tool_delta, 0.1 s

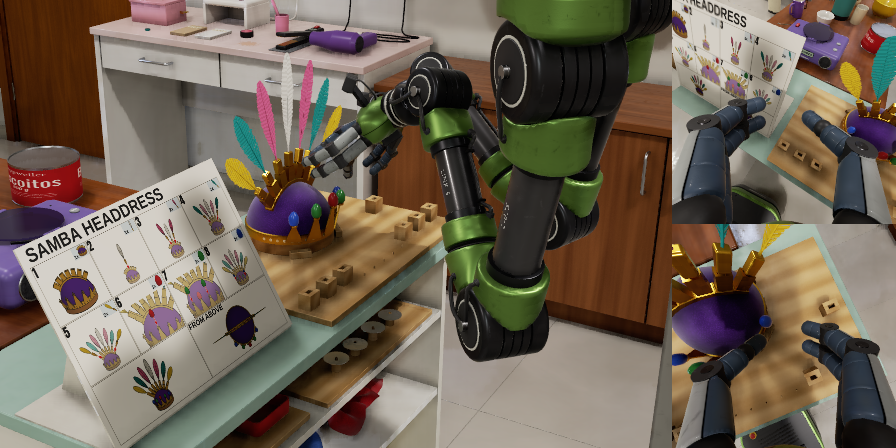R 46 669 1879, -34 85 41, 76 -1 65, 38, tips 0 -28 145, 12 27 147, -12 27 146. L -30 536 1547, -82 57 6, 7 0 100, 39, tips 0 29 145, 12 -28 146, -12 -28 146. Base. Camera 816, 0 39 92, 100 0 0

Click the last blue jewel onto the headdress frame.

R468544471506522497501t500500500i500501500m500500500 L500500500500500500499t500500500i500500500m500500500 B500500500
